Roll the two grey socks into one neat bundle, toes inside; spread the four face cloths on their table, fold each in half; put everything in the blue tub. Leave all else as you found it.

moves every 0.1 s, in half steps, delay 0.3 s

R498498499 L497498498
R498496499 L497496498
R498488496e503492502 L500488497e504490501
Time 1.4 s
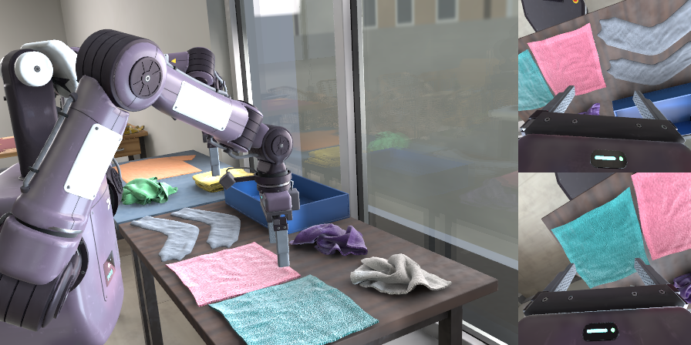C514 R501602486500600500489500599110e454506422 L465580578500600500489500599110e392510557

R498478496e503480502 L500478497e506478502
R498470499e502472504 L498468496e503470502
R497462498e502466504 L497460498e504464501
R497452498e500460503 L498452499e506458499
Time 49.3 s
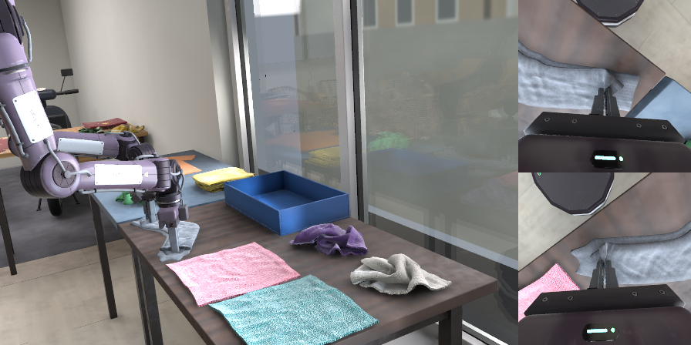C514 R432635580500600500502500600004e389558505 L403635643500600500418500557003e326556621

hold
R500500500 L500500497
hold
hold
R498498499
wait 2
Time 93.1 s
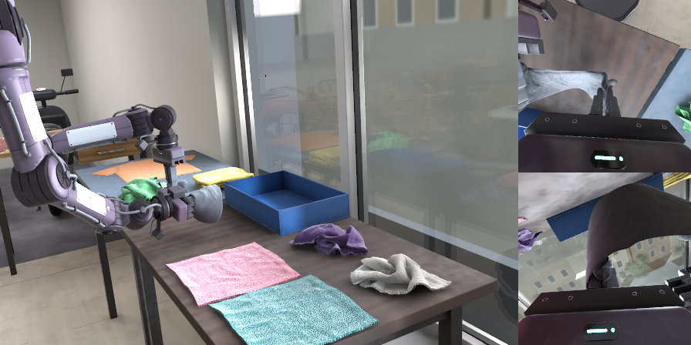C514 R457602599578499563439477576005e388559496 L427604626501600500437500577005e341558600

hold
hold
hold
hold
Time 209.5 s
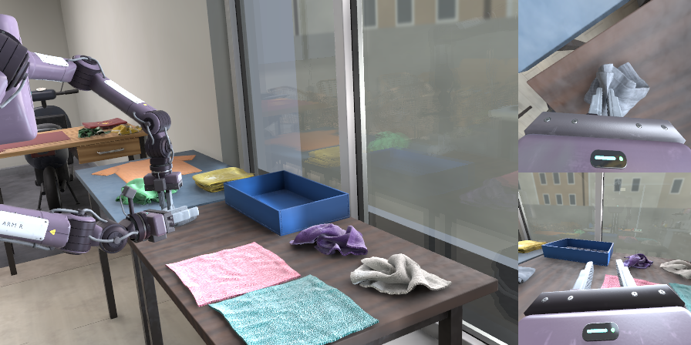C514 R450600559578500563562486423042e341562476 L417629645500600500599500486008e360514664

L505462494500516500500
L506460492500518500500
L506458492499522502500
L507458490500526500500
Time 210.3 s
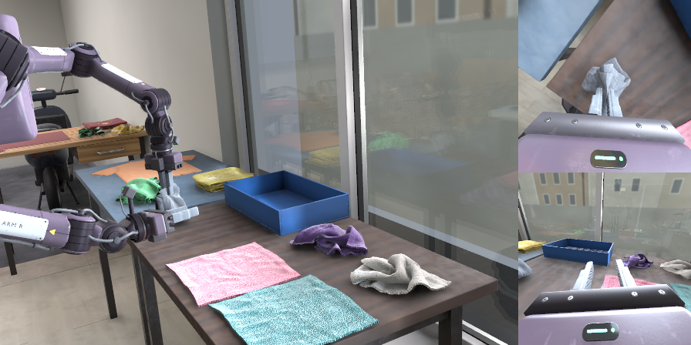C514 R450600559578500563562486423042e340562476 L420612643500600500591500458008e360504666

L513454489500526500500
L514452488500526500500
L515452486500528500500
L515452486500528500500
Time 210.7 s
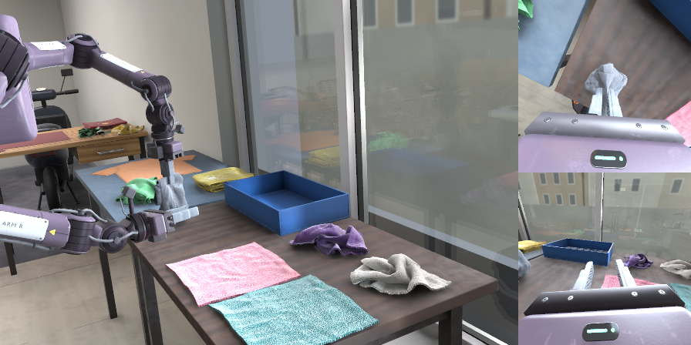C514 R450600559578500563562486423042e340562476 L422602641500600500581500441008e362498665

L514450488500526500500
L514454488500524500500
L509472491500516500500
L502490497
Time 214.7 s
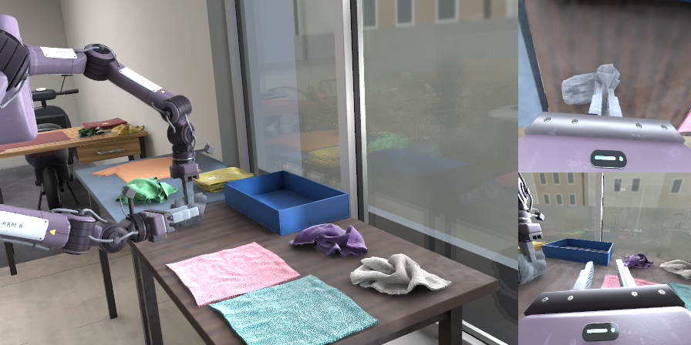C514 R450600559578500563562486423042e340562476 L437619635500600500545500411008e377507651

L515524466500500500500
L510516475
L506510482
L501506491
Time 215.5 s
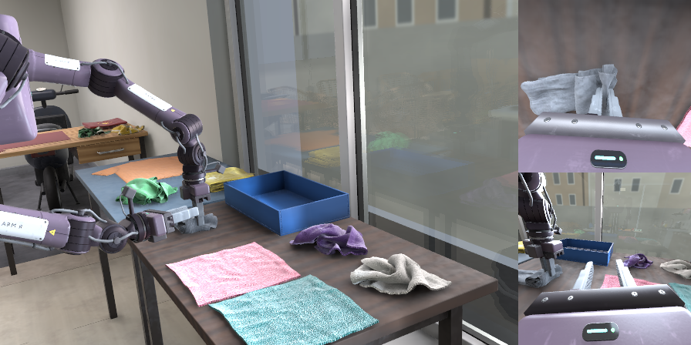C514 R450600559578500563562486423042e340562476 L445631620500600500545500411008e386518634

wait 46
L496488502
L495478506
L492474511
L489474515
L489476515
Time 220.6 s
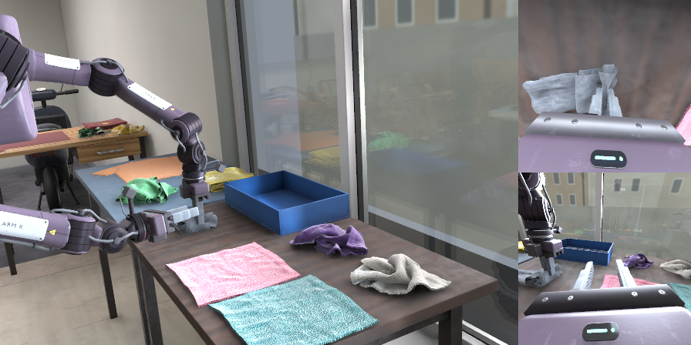C514 R450600559578500563562486423042e340562476 L445630620500600500545500411008e386518635

L489480515
L490482517497500498500
L488484521494500495500
L485484524491502496500
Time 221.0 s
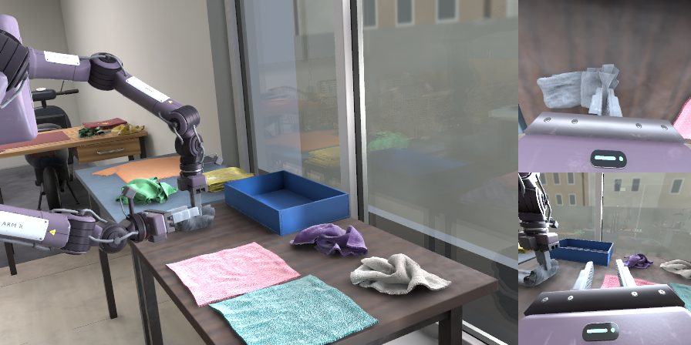C514 R450600559578500563562486423042e340562476 L443625623500600500545500411008e384514640

L483486527491502496500
L483488530491500496500
L482490531491500496500
L482492529491502496500
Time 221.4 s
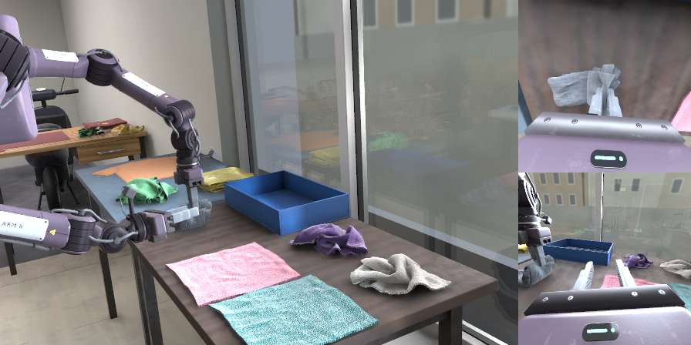C514 R450600559578500563562486423042e340562476 L441622627502600496545495411008e380511647

L483494527491502496500
L482498529489500495500
L482504531486500492500
L480510530484500491500e466506527
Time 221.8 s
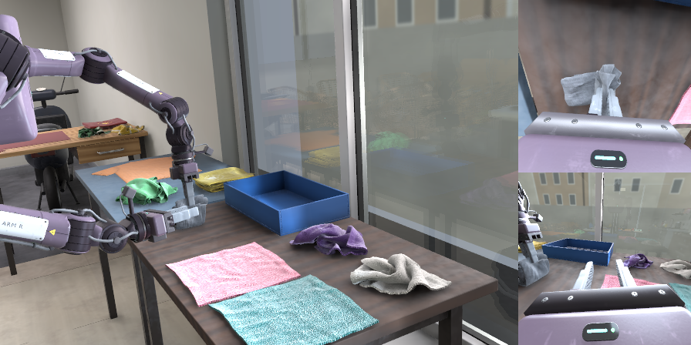C514 R450600559578500563562486423042e340562476 L438620634505599489545488411008e373509655

L480514530483500490500e468508524
L483514527483500490500
L485516524484500491500
L489516519486500492500
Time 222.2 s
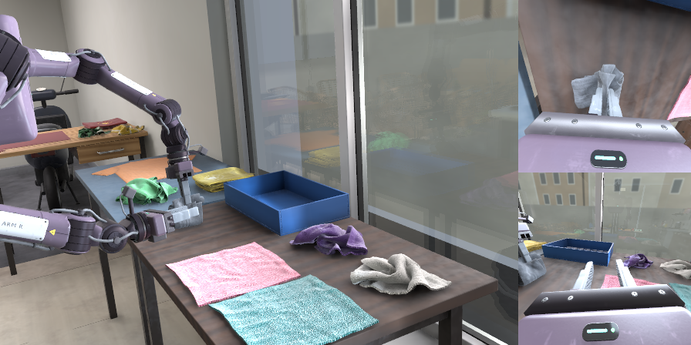C514 R450600559578500563562486423042e340562476 L434621640510597479544477413008e365510662

L489516515486500492500
L491514513486500492500
L490514510486500492500
L494516508486500492500
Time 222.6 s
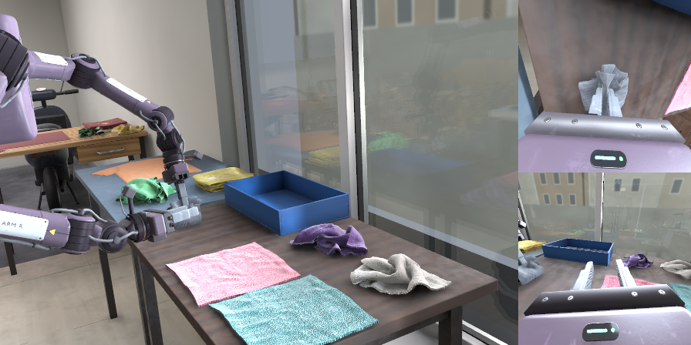C514 R450600559578500563562486423042e340562476 L431625647517593467542463417008e359513665

L495516506487500493500
L496508502
L498500499498500499500
hold
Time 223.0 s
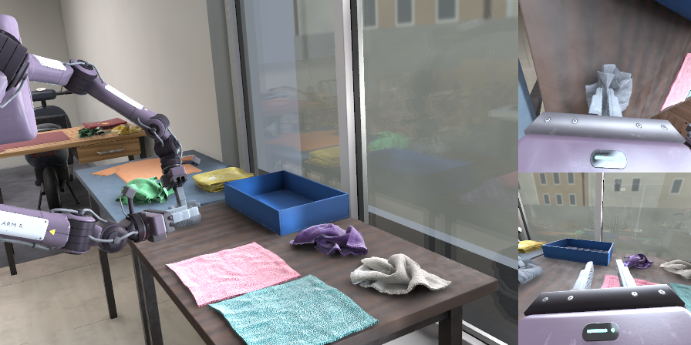C514 R450600559578500563562486423042e340562476 L429629649522588458540453421008e356517666

hold
hold
hold
L498498496
hold
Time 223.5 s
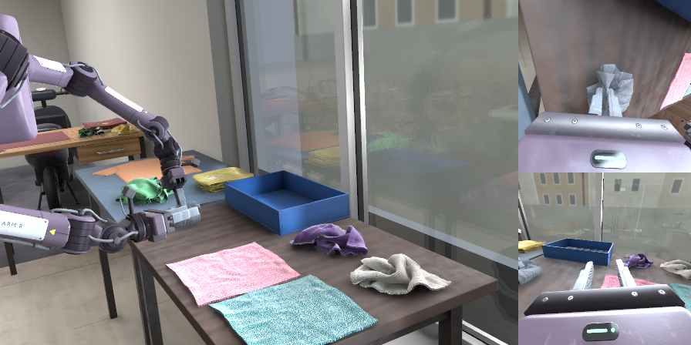C514 R450600559578500563562486423042e340562476 L429630650523587455539450423008e355519666

L500498497
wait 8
L500480493506498502500
L503460490513496507500
L507454487514496508500
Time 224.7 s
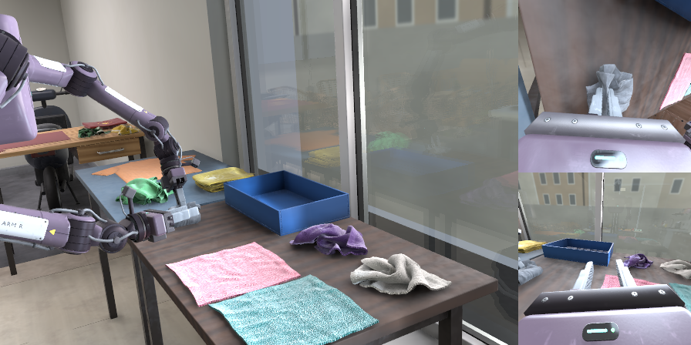C514 R450600559578500563562486423042e340562476 L429630649523587455539450423008e355519666

L506456485514494508500
L509456481514494508500
L509456481516494509500
L510460480516496509500
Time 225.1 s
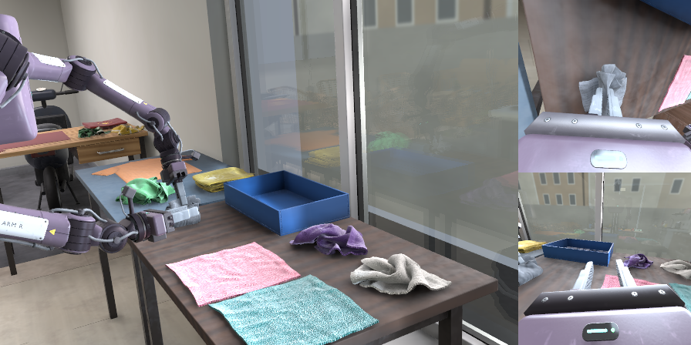C514 R450600559578500563562486423042e340562476 L430623648520590463543457420008e355513668

R498498499500500500496 L511462478514496508500
R497498500502500501500 L513462475510494507500
R496498502503500502494 L514462473508496506500
R494496508e493502517 L513464472508496506500
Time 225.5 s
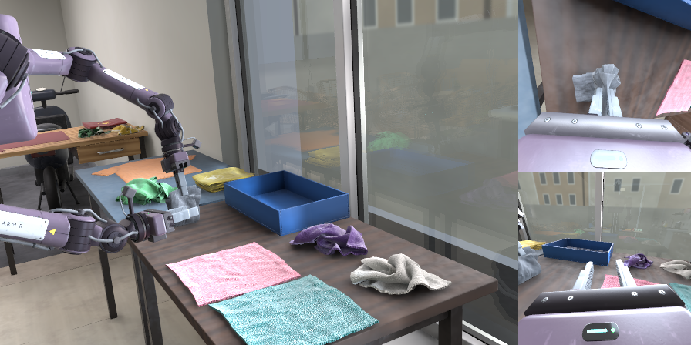C514 R450600559578500563562486423042e340562476 L432614644516595474549470418008e358507667

R491494513502500501500e487502525 L517464470508496506500
R487492518503500502500e482502531 L517464466508496506500
R486492519503500502495e479500536 L519464464508496506500
R484490525503500502500e478498541 L521466461508496506500
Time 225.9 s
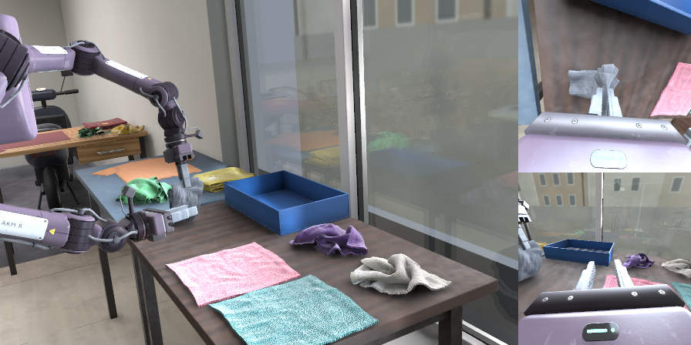C514 R450600560578500563562488423036e339562478 L436606638512598481553478418008e362503665

R482488529e478498541 L524466460506496505500
R479488532502500501500 L525468456506496505500
R477486535503500502496 L526468454508496506500
R476484540503500502500 L528468451508496506500
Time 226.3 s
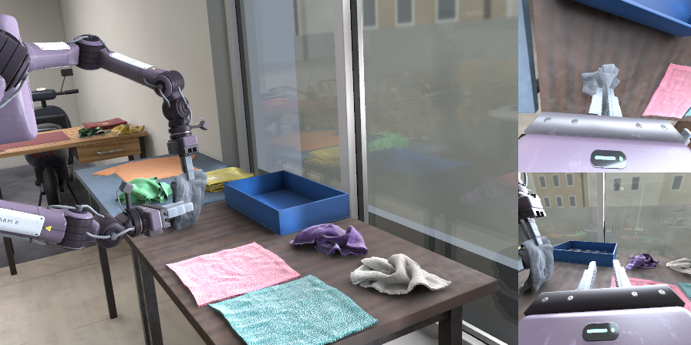C514 R447598565578500563562491422031e334561485 L440599631508599487556485419008e370499659

R475486541503500502500e497498510 L529470450508494506500
R471486543503500502500e502500501 L529472450509494504500
R470484545503500502495e504502501 L530472445508496503500
R470482548e504504505 L531472444506496505500
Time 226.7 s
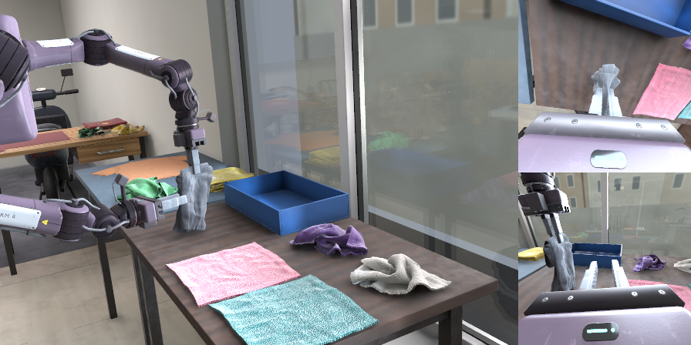C514 R442595573578500562562493422027e330560491 L447592621505600493559491420008e378496650

R471482546502500501500e508506503 L530474448506496505500e539484419
R482490529e510506500 L517484466505498504500
R491496509
hold
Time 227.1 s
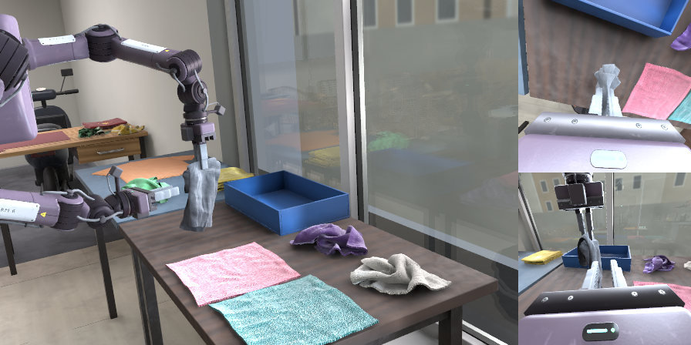C514 R437593582578500562562496422022e330560492 L453587611502600497562497421008e388494637

hold
hold
hold
R500498497
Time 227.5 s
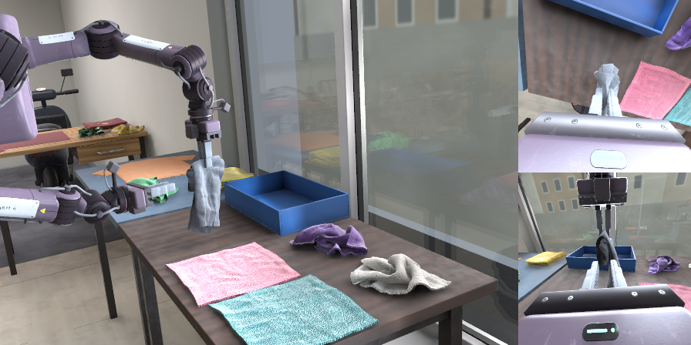C514 R434591587578500562562496422022e331561491 L457584605500600500563500422008e390492630

R500500497 L497498500
L496498502
hold
hold
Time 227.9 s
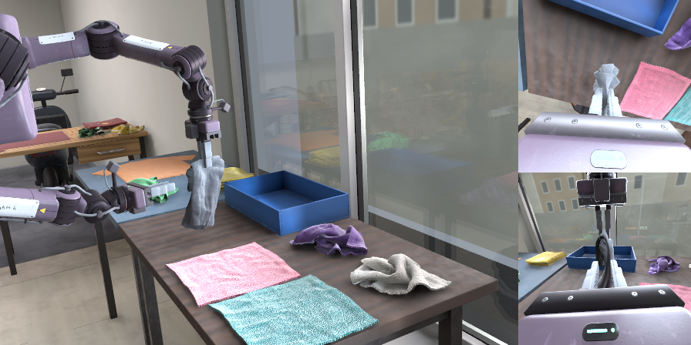C514 R434591587578500562562496422022e331561491 L457584605500600500563500422008e390492630

R498498499
hold
hold
hold
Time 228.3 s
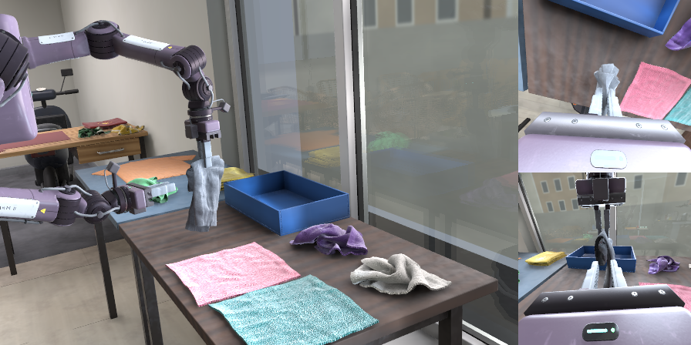C514 R434591587578500562562496422022e331561491 L456584605500600500563500422008e390492630

hold
hold
hold
hold
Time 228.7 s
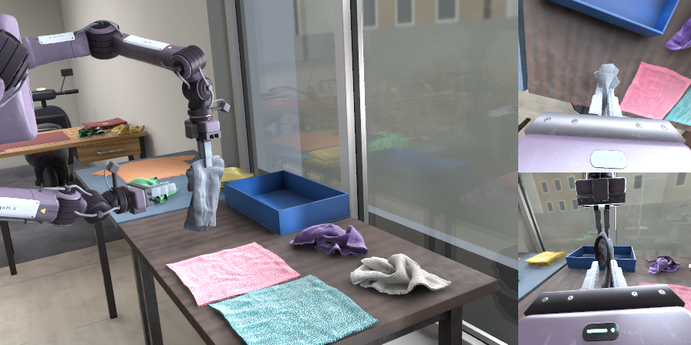C514 R434591587578500562562496422022e331561491 L456584605500600500563500422008e390492630

hold
hold
hold
hold
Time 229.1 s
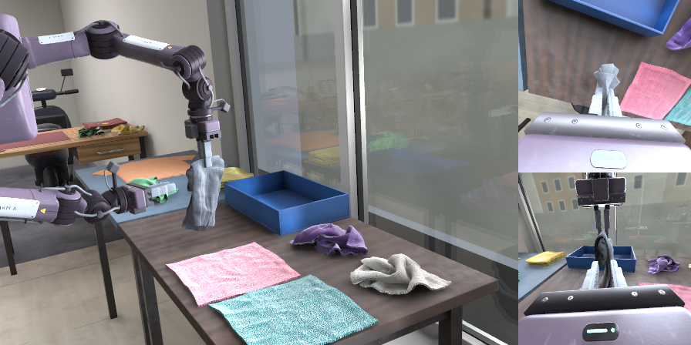C514 R434591587578500562562496422022e331561491 L456584605500600500563500422008e390492630

hold
hold
hold
hold
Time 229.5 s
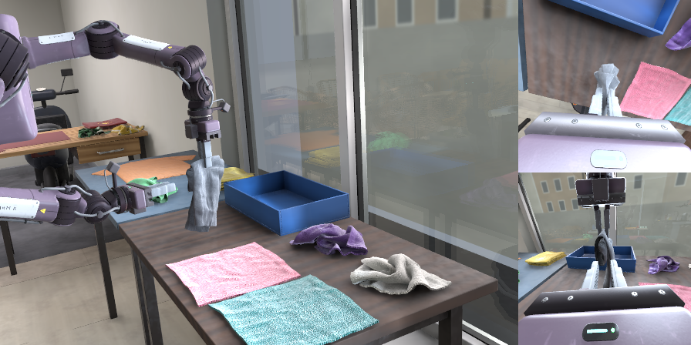C514 R434591587578500562562496422022e331561491 L456584605500600500563500422008e390492630

hold
hold
hold
hold
